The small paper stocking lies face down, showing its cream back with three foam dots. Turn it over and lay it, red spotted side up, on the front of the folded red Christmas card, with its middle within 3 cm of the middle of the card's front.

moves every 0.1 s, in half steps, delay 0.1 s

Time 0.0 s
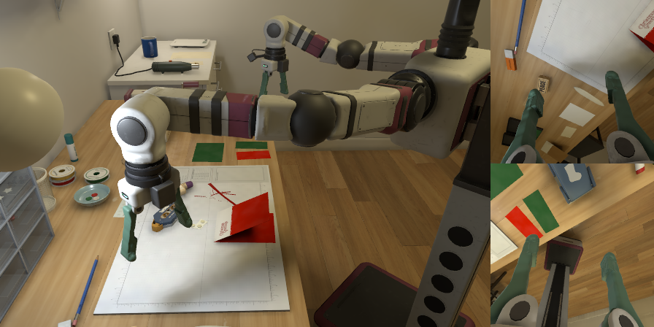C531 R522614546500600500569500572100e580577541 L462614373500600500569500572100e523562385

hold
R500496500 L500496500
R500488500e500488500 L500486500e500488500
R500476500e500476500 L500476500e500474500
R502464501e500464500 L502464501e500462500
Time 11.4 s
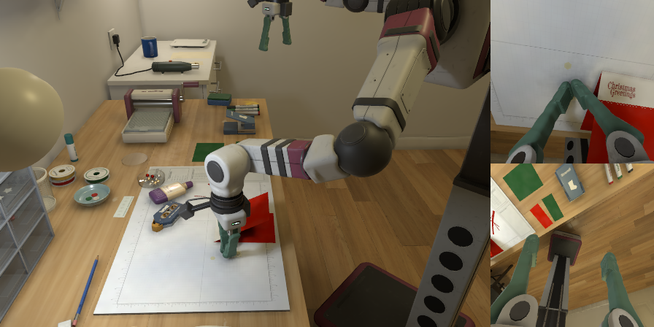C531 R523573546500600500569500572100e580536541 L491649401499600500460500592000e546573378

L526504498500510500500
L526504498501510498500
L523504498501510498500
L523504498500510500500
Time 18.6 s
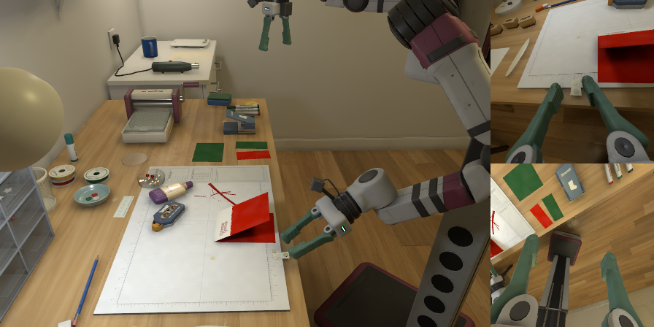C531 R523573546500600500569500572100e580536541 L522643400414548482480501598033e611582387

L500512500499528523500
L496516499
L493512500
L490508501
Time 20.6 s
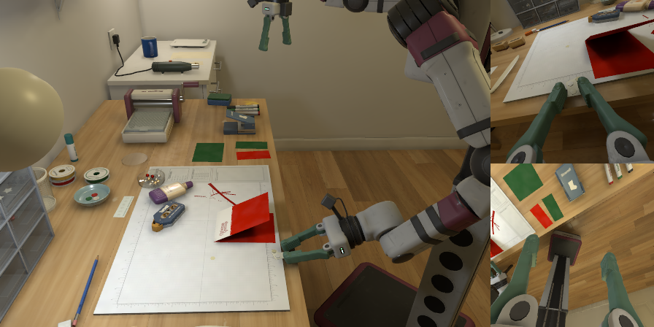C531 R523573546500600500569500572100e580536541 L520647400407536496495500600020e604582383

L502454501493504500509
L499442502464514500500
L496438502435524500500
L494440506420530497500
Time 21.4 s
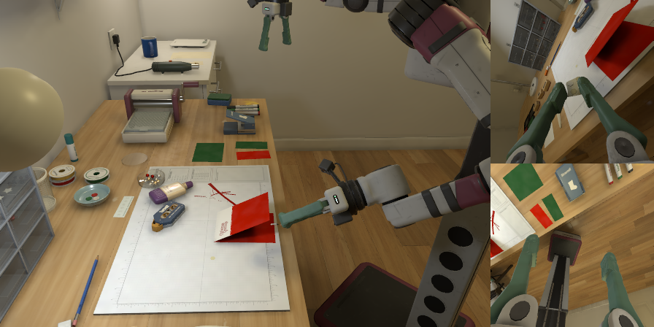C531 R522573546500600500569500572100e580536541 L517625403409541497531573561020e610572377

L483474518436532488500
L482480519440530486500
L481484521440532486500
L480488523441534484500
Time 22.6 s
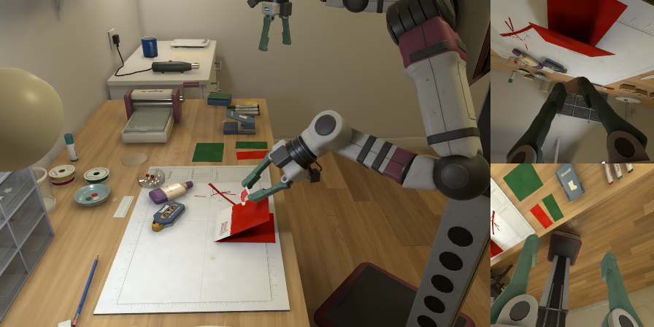C531 R522573546500600500569500572100e580536541 L499623421427568498528527408020e589592388

L478534522446550495500
L486542517468530498500
L493538510488512499500
L498520503497504501500
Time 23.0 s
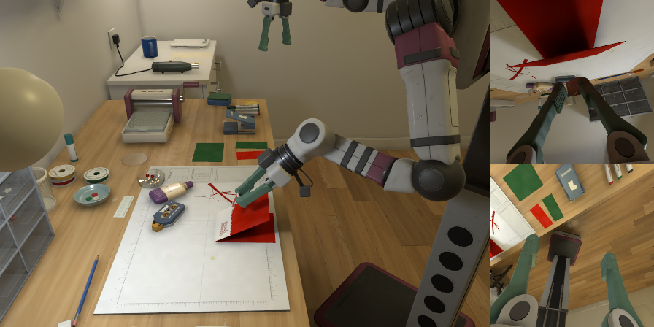C531 R522573546500600500569500572100e580536541 L495631425428569497504500400020e587596395

hold
L500500500
hold
L503504499
L507512500
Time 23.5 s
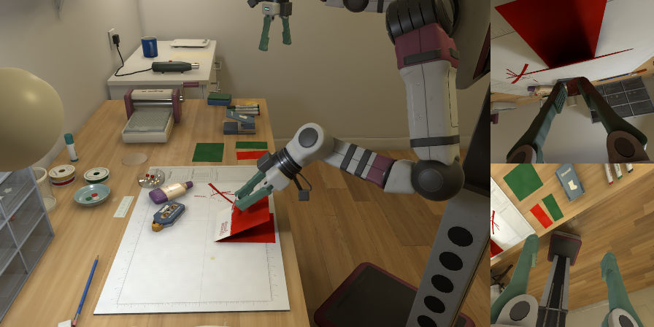C531 R522573546500600500569500572100e580536541 L495632425428569498503500400020e587596395

L512518501
L512520501
L510518499501500503500
L510516499499500512500
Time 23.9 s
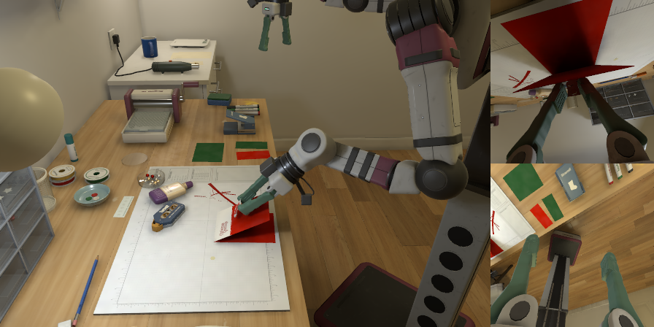C531 R523573546500600500569500572100e580536541 L497636425428569498504500400020e591597398

L510514499499500519500
L510512499500500522500
L507512500500500522500
L507514500500500522500
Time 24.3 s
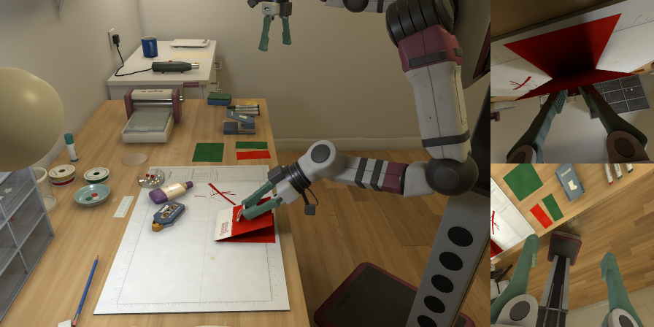C531 R523573546500600500569500572100e580536541 L499639425419558497504500400020e597597400

L507514500500502522500
L507514500500502522500
L504514501499502519500
L504514501499502512500
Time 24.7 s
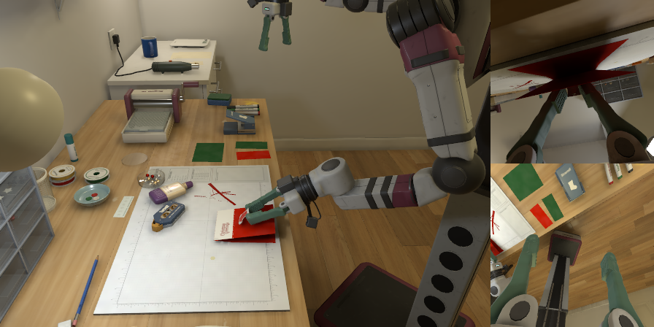C531 R522573546500600500569500572100e580536541 L501642425410544497504500400020e597596398

L503512502
L502506501
hold
hold
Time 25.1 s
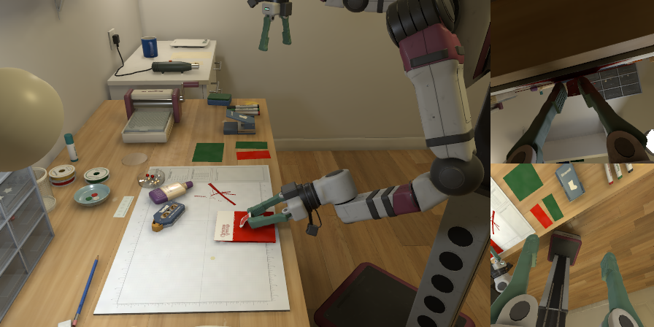C531 R522573546500600500569500572100e580536541 L501645425409541497503500400020e597596398

hold
hold
L498498499
hold
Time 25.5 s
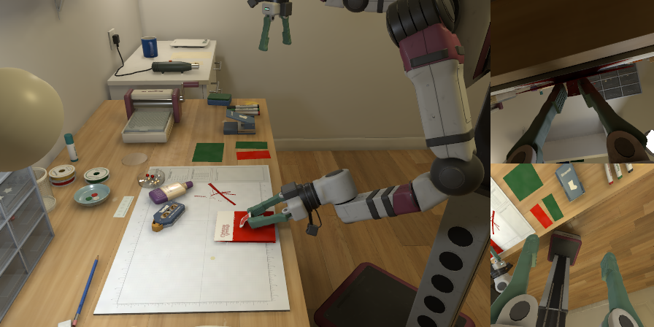C531 R523573546500600500569500572100e580536541 L501644425409541497503500400020e597596398

hold
L500500500500500500516
hold
hold
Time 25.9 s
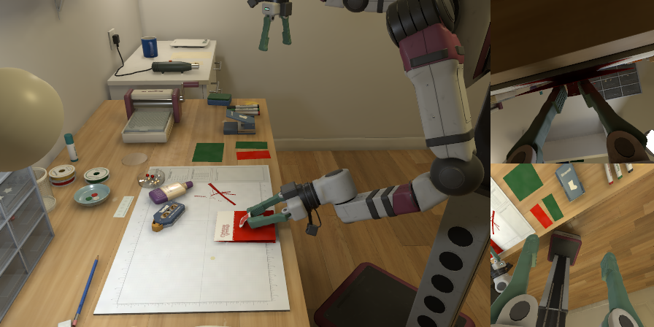C531 R522573546500600500569500572100e580536541 L501644425409541497503500400020e597596398

hold
hold
hold
hold
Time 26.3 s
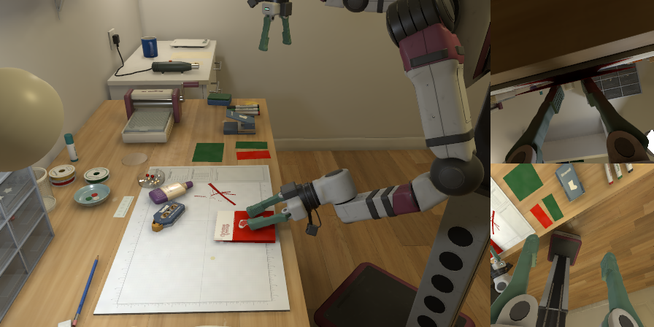C531 R522573546500600500569500572100e580536541 L501644425409541497503500400036e597596398

L500494500
L500488500
L497482498501498491500
L492480497502498479500
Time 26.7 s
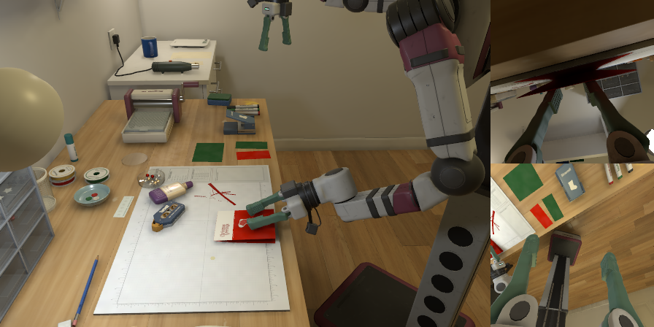C531 R522573546500600500569500572100e580536541 L501643425409542497503500400036e598596398

L491478499500498471500
L490480501500498468500
L489482502501500467500
L487478501500500464500
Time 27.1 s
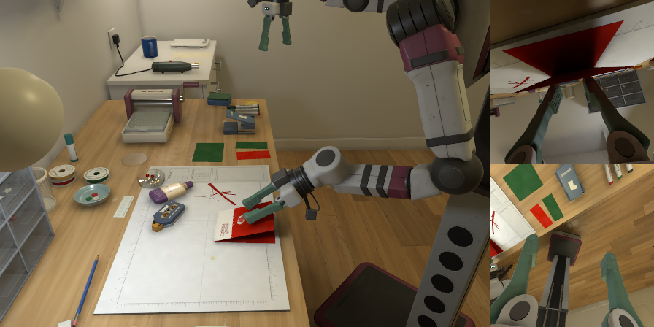C531 R523573546500600500569500572100e580536541 L499638424421561497504500400036e594597399

L492458497501500474500
L498430489501500488500
L501418467
L502418443
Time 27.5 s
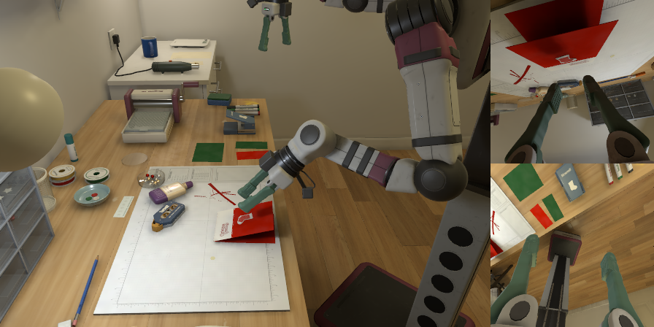C531 R522573546500600500569500572100e580536541 L497626423431572498503500400036e584591386

L502434429499500502500
L501456426
L501476452
hold
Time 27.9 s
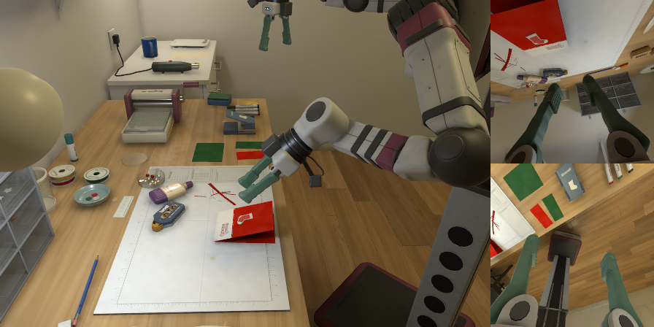C531 R522573546500600500569500572100e580536541 L498614408431572498503500400036e574560363

hold
L499498502
L498500499500500500500
L499500497
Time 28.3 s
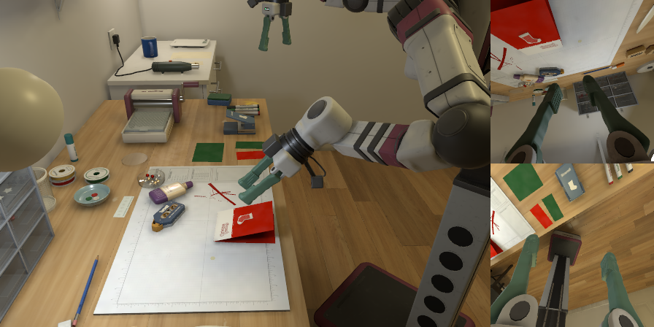C531 R523573547500600500569500572100e580536541 L498613408431572498503500400036e573559363

hold
hold
hold
hold
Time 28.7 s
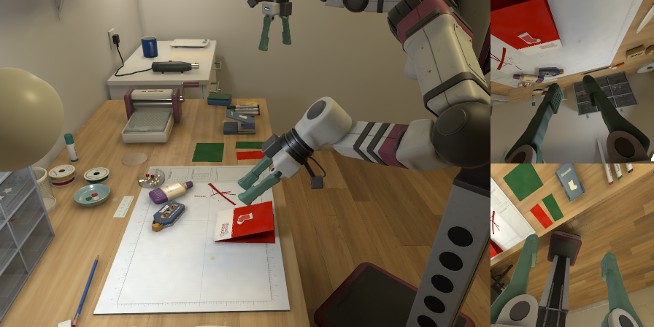C531 R522573546500600500569500572100e580536541 L498613407431572498503500400036e573559363

hold
hold
hold
hold
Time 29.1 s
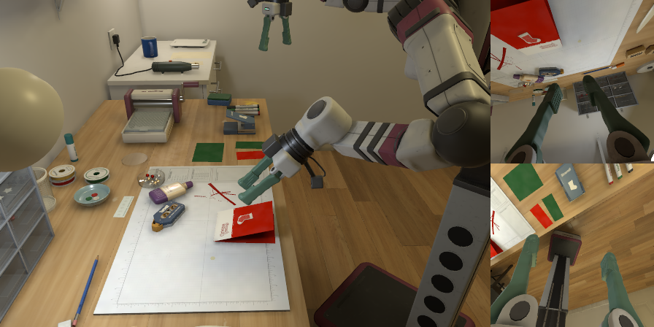C531 R522573546500600500569500572100e580536541 L498613407431572498503500400036e573559363

hold
hold
hold
hold
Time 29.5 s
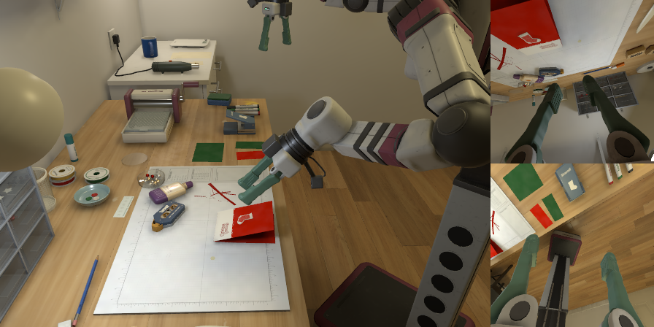C531 R522573546500600500569500572100e580536541 L498613407431572498503500400036e573559363

done
